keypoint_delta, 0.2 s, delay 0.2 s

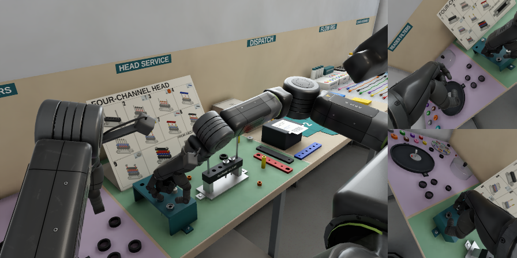R -78 459 550, -3 100 -9, -95 0 31, 17, tips 17 24 106, 17 69 107, 6 44 74, -10 40 66, -22 39 60. L -198 337 412, 0 100 0, 50 0 -86, 17, tips 17 -24 107, 17 -69 108, 6 -44 74, -10 -40 66, -21 -39 60. Base. Camera 1390, -2 43 90, 100 4 0

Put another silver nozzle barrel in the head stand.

R501522499504499499495499501t501500500i500501500m500500499r500500500l500500500 L500500500502500496498500504t500500500i500500500m500500500r500500500l501500499 B500500500
